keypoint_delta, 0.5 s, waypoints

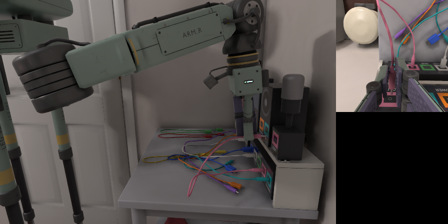R 174 177 462, 11 99 -1, 11 -1 99, 9. Base. Camera 350, -1 26 97, 100 4 0

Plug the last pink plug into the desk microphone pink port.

R505509499503499506501500489 B500500500
